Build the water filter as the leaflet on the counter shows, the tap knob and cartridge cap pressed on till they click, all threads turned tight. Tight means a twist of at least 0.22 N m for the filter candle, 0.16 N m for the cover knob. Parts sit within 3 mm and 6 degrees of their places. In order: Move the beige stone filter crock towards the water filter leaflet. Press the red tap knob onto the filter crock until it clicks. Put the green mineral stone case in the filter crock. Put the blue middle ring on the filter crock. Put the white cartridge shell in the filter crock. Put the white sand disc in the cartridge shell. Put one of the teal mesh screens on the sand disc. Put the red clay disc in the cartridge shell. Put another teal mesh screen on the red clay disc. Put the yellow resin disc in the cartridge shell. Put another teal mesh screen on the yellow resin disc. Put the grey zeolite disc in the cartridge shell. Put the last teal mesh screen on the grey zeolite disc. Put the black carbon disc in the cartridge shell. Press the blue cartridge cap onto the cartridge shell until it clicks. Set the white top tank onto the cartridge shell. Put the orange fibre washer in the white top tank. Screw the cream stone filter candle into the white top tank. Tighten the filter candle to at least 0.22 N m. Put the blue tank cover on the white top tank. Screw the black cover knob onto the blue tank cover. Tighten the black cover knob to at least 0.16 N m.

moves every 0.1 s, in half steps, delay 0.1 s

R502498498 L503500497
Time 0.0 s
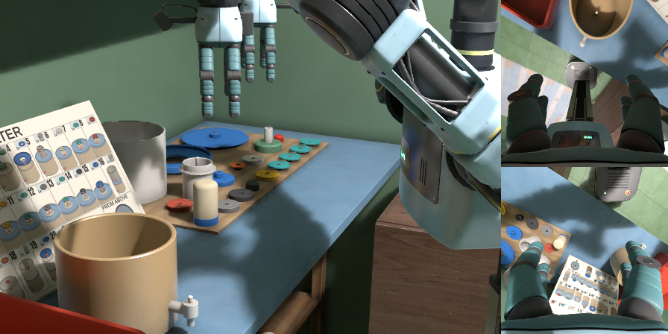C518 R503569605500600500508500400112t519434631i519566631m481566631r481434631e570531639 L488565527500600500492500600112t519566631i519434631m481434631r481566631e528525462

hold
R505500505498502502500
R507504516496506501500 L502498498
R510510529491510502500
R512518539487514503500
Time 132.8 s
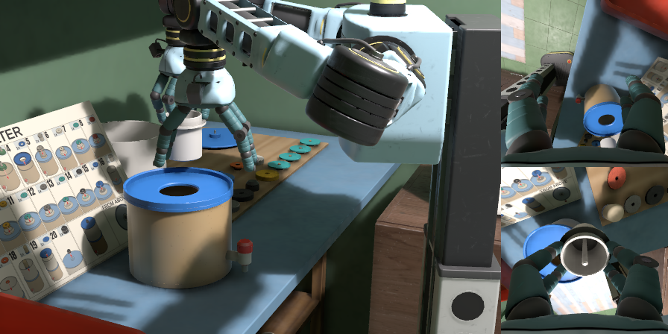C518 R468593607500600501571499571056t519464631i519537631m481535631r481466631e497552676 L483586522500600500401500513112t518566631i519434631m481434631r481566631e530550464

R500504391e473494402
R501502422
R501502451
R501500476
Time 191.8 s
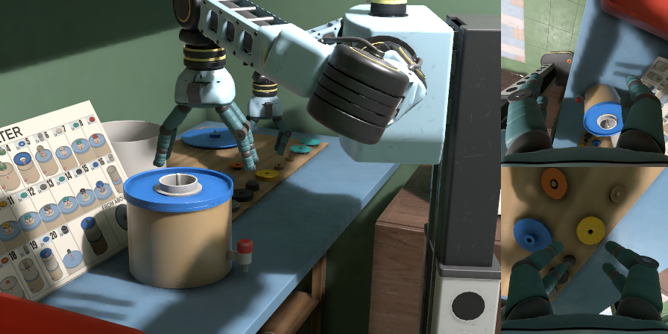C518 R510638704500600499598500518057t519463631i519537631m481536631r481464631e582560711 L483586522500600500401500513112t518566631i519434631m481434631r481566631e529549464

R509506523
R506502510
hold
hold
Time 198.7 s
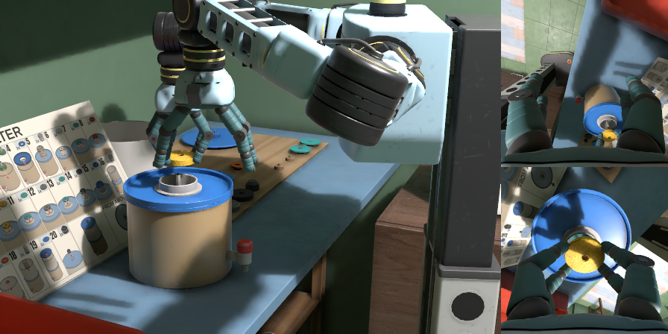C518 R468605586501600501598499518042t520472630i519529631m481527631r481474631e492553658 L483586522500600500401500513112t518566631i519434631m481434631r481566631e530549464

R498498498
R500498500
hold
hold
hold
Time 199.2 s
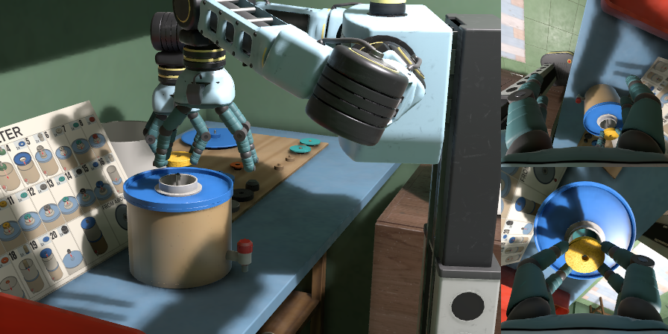C518 R467605584500600500598500518042t520472630i519529631m481527631r481474631e491553657 L483586522500600500401500513112t518566631i519434631m481434631r481566631e530549464

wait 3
R503500505
R503500507
hold
R503498505
hold
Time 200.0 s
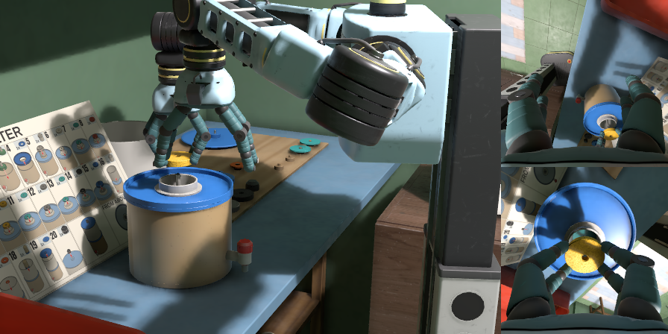C518 R467605585500600500598500518042t520472630i519529631m481527631r481474631e491553657 L483586522500600500401500513112t518566631i519434631m481434631r481566631e530549464

hold
R502514498
R503530497
R503538497
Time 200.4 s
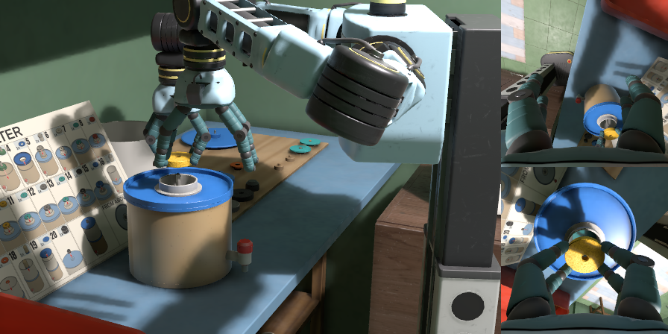C518 R467606585500600500598500518042t520472630i519529631m481527631r481474631e491553657 L483586522500600500401500513112t518566631i519434631m481434631r481566631e530549464

R504536499t499507499i501488498m501488497r501512497
R503530503i501488498m501488497r501512497
R503524503t499505499i501491499m501491498r501509498
R503516503t500502500i500497500m500497500r500503500
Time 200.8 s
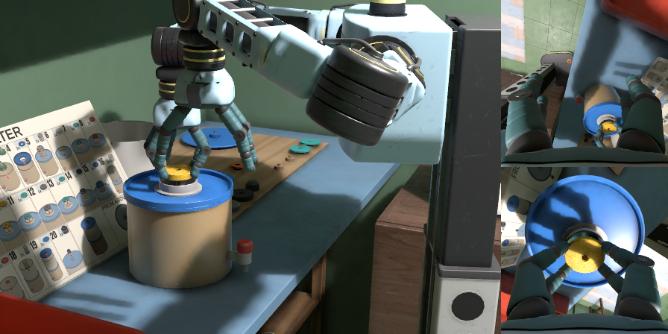C518 R467612584500600500598500518042t519472631i519530631m481527631r481474631e491556657 L483586522500600500401500513112t518566631i519434631m481434631r481566631e530549464

Rt500499500i500501500m500501500r500499500
Rt500497500i500503500m500503500r500497500
Rt500495500i500504500m500504500r500495500
Rr500496500
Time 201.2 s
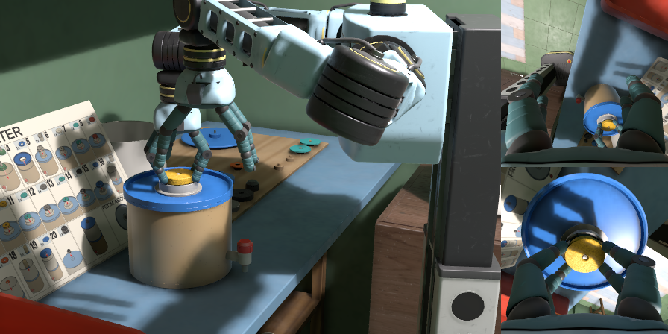C518 R468613584500600500598500518047t520469631i519532631m481530631r481472631e491556657 L483586522500600500401500513112t518566631i519434631m481434631r481566631e530549464

hold
R502500502i500501500m500502500r500496500
Rt499500500m500502500
Rt499500500
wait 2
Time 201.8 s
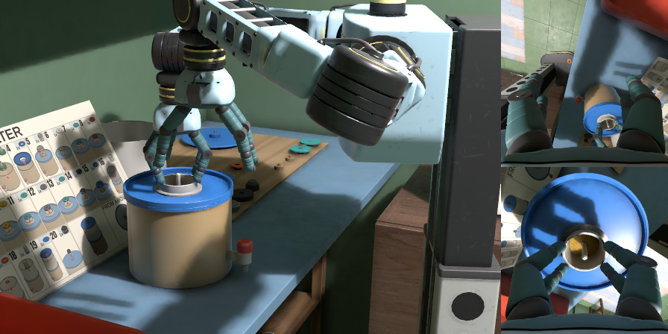C518 R467614584500600500598500518052t519467631i519534631m481533631r481466631e491557657 L483586522500600500401500513112t518566631i519434631m481434631r481566631e530549464

R504474509
R509454525t500496500i500503500m500504500r500497500
R520456560
R530474597
R538496625
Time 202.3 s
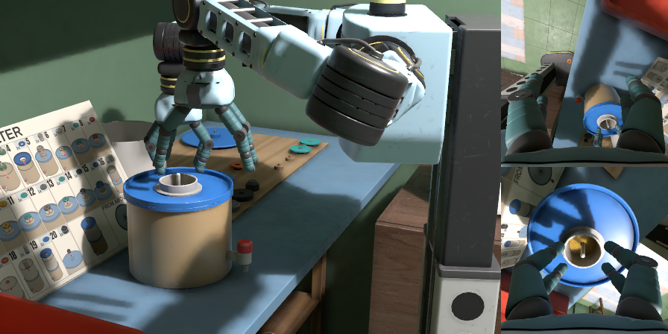C518 R468609587500600500598500518056t519464631i519536631m481535631r481465631e492554661 L483586522500600501401500513112t518566631i519434631m481434631r481566631e530549464

R541510640
R544518643
R544522643e578508622
R545524641
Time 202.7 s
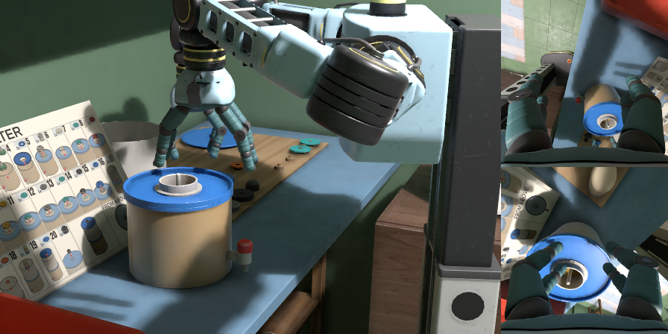C518 R474609608499600499598501518058t519463631i519537631m481537631r481464631e499555680 L483586522500600501401500513112t518566631i519434631m481434631r481566631e530549464

R545524641503500497500
R545524641
R544526643
R544526643
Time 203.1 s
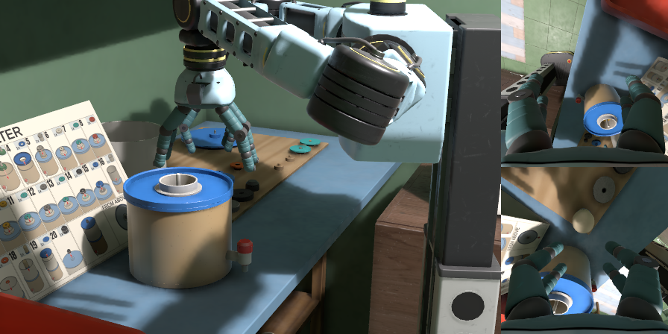C518 R480613630499600499598501518058t519463631i519537631m481537631r481464631e515557699 L483586522500600501401500513112t518566631i519434631m481434631r481566631e530549463

R545526641
R545526641
R547526639
R549528640
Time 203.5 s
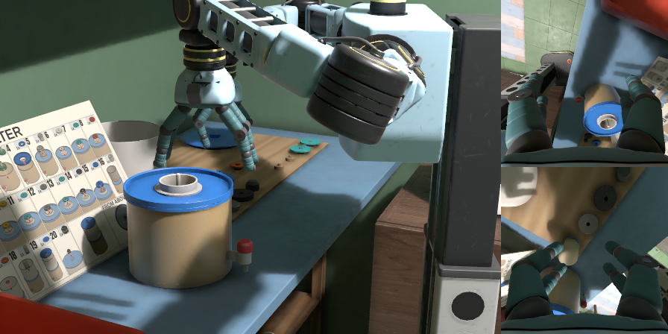C518 R486617652500600499598500518058t519463631i519537631m481537631r481464631e536560711 L483586522500600501401500513112t518566631i519434631m481434631r481566631e530549464

R551526638
R556526637
R558526638e628504494
R560526636e620504486
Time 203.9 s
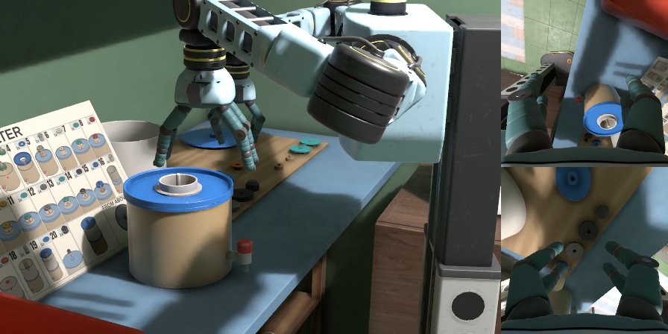C518 R494621674500600499598500518058t519463631i519537631m481537631r481464631e558561715 L483586522500600501401500513112t518566631i519434631m481434631r481566631e530549464

R562526635e609506481
R565526631e597504477 Le498502500
R567526632e586502474
R568526630e574500473
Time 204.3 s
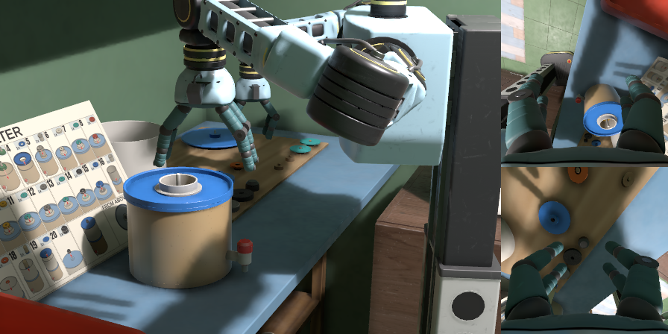C518 R503626696500600500598500518058t519463631i519537631m481537631r481464631e577562713 L483586522500600500401500513112t518566631i519434631m481434631r481566631e529550464

R568526630e561496477
R568526630e548498478
R568526630e539500482
R569526630e528502486
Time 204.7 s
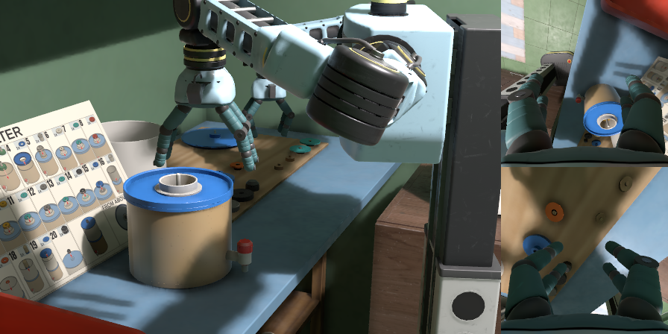C518 R513630717500600500598500518058t519463631i519537631m481537631r481464631e587561709 L483586522500600500401500513112t518566631i519434631m481434631r481566631e529550464

R569526630e516502491
R569524630e505504497
R568524630
R564524625
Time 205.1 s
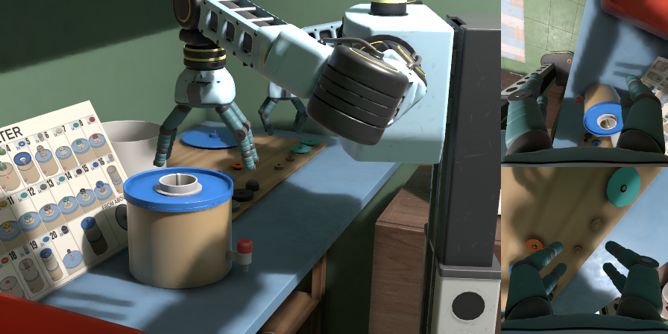C518 R523634738500600499598500518058t519463631i519537631m481537631r481464631e591562707 L483586522500600500401500513112t518566631i519434631m481434631r481566631e529550464

R560522616
R549518593
R534512567
R521506542
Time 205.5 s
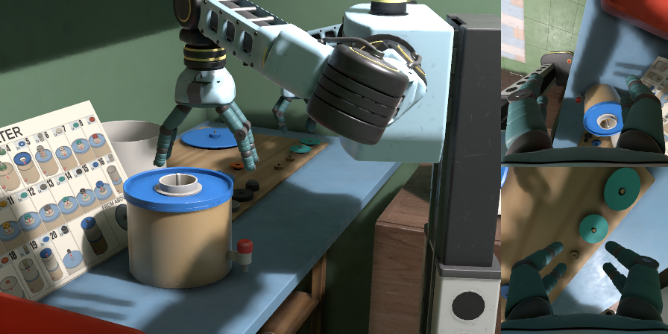C518 R533638757500600499598500518058t519463631i519537631m481537631r481464631e588562709 L483586522500600500401500513112t518566631i519434631m481434631r481566631e529550464

R512502521
hold
R503498503
hold
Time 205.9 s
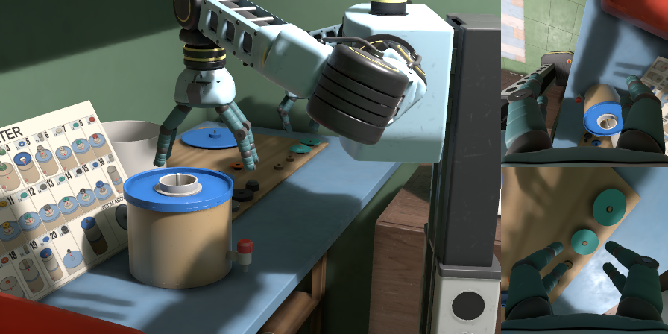C518 R535639762500600500598500518058t519463631i519537631m481537631r481464631e586562709 L483586522500600500401500513112t518566631i519434631m481434631r481566631e529550464

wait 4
R501498496
R501498494e507508495
R501498494e507508495
Re505506497
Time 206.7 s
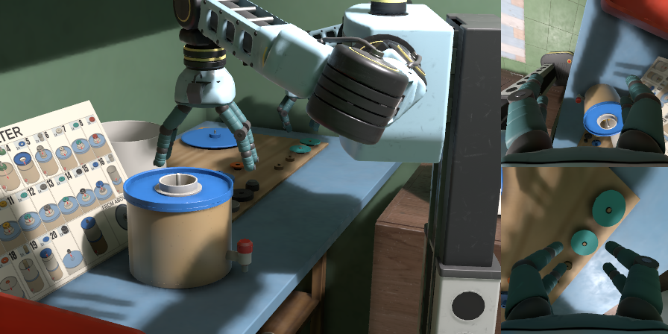C518 R535639762500600501598500518058t519463631i519537631m481537631r481464631e586562709 L483586522500600500401500513112t518566631i519434631m481434631r481566631e529550464

hold
hold
hold
R501518496
R503540497
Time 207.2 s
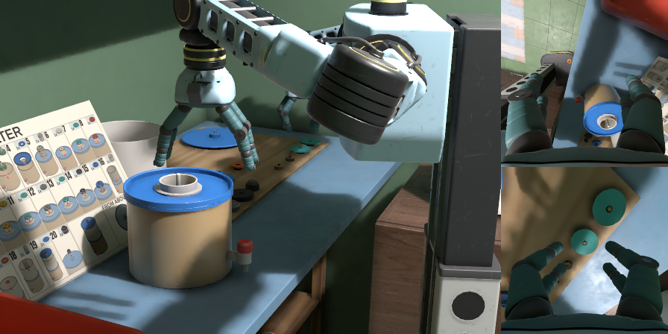C518 R535639762500600501598500518058t519463631i519537631m481537631r481464631e587563709 L483586522500600500401500513112t518566631i519434631m481434631r481566631e529550464

R503564495498500502500
R503574497
R503568497
R502552498
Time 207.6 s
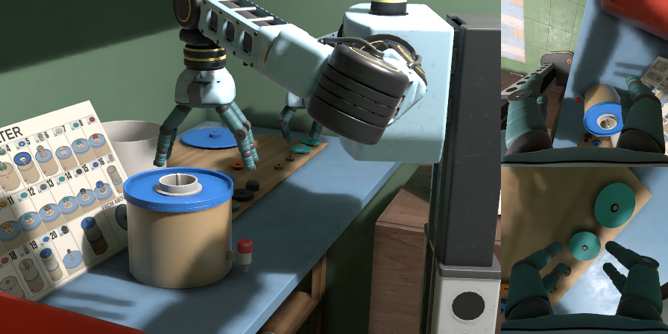C518 R535647761500600499598500518058t519463631i519537631m481537631r481464631e584564710 L483586522500600500401500513112t518566631i519434631m481434631r481566631e529550464

R502530498
hold
hold
Rt500505500i500495500m500495500r500505500
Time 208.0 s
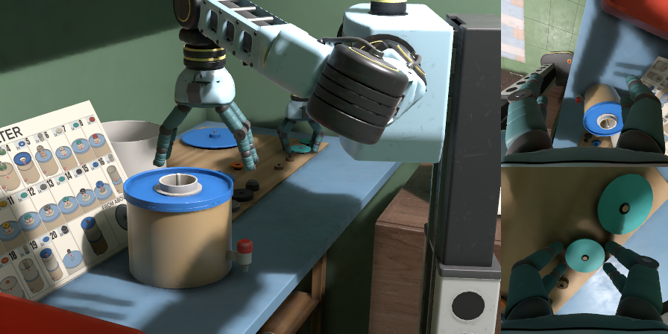C518 R535654761500600499598500518058t519463631i519537631m481537631r481464631e581564711 L483586522500600500401500513112t518566631i519434631m481434631r481566631e529550464

hold
Rt500505500i500495500m500495500r500505500
Rt500505500i500495500m500495500r500505500
Rt500505500i500495500m500495500r500505500
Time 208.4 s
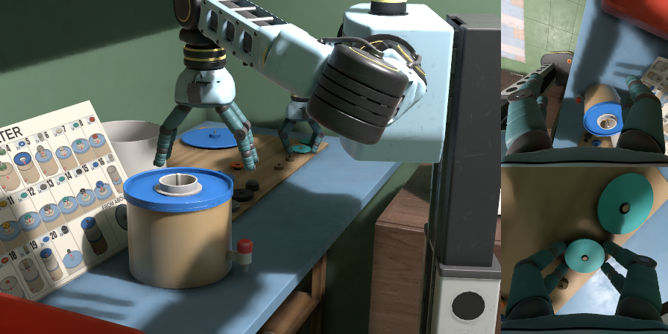C518 R535654761500600499598500518050t519467631i519533631m481533631r481467631e581564711 L483586522500600500401500513112t518566631i519434631m481434631r481566631e529550464

Rt500505500i500495500m500495500r500505500
Rt500502500i500499500m500495500r500505500
Ri500496499m500496499
Rt500505499i500490498m500491498r500509498
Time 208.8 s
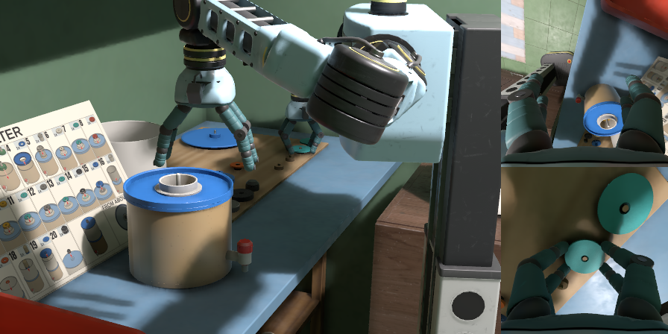C518 R535654761500600499598500518044t519471631i519530631m481530631r481471631e581564711 L483586522500600500401500513112t518566631i519434631m481434631r481566631e529550464

Rt500509498i500485497m500486497r500513497
hold
Ri500487497r500513497
Rm500488497
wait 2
R499472494
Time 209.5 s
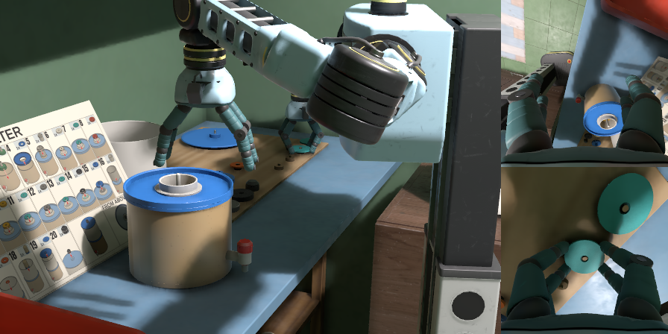C518 R535654761500600499598500518040t519472631i519528631m481528631r481472631e581564711 L483586522500600500401500513112t518566631i519434631m481434631r481566631e529550464

R493448484e529496488
R478436450e543494483
R461440416e543492483
R447450388e536492483
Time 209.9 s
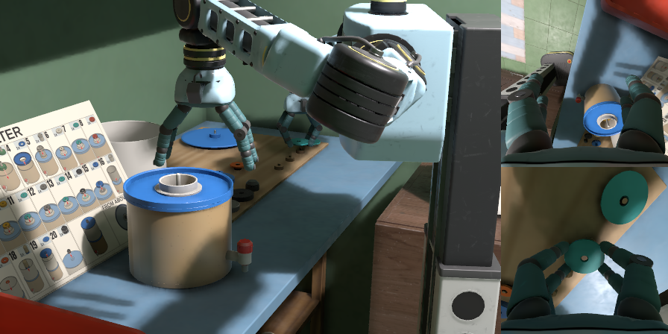C518 R533648758500600500598501518040t519472631i519528631m481528631r481472631e585564710 L483586522500600500401500513112t518566631i519434631m481434631r481566631e529549464

R440458374
R435462367
R434464364
R434464363e493494505
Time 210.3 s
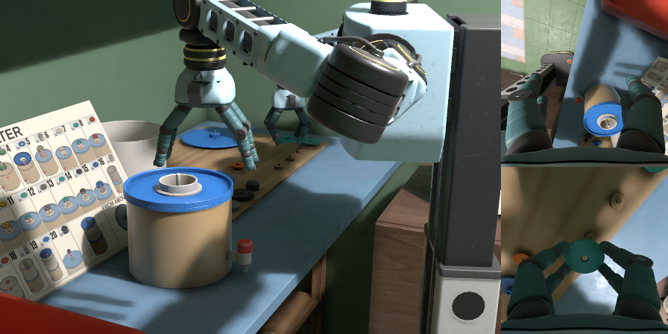C518 R524641738500600501598500518040t519472631i519528631m481528631r481472631e590562708 L483586522500600500401500513112t518566631i519434631m481434631r481566631e529549464

R434464364e484500509
R434466363e472502514
R434464364e457504519
R436464363e444502522
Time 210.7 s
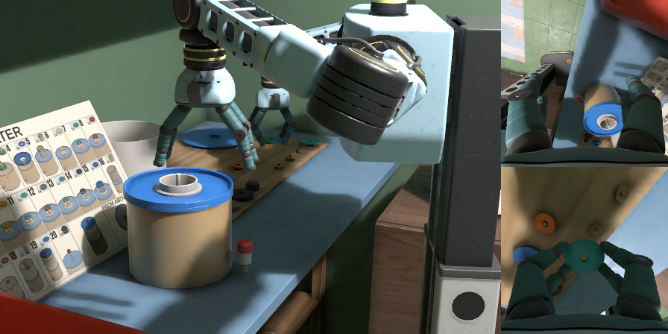C518 R513635717500600501598500518040t519472631i519528631m481528631r481472631e588561709 L483586522500600500401500513112t518566631i519434631m481434631r481566631e529550464

R436464363e433504524
R436464363
R438464363500500500500
R440464362
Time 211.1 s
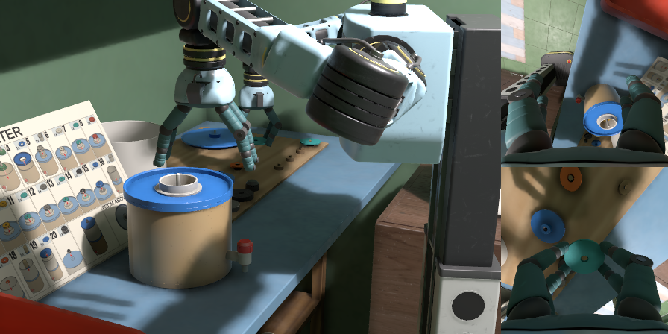C518 R502630695500600500598500518040t519472631i519528631m481528631r481472631e578562712 L483586522500600500401500513112t518566631i519434631m481434631r481566631e529550464

R443464360
R447464359
R449464360
R454464359e358488483
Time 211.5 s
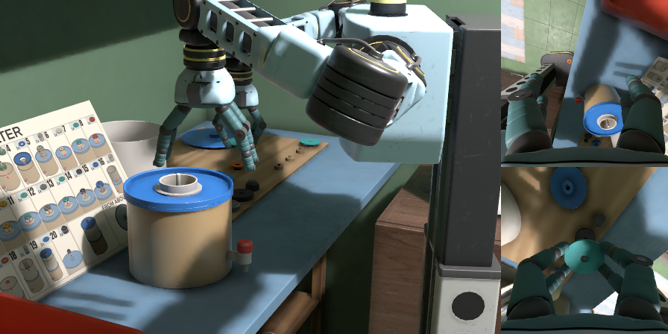C518 R493624673500600501598500518040t519472631i519528631m481528631r481472631e559562715 L483586522500600500401500513112t518566631i519434631m481434631r481566631e529550464

R456464357e355484470 Le502494500
R458466356e354478455
R460466356
R460464356
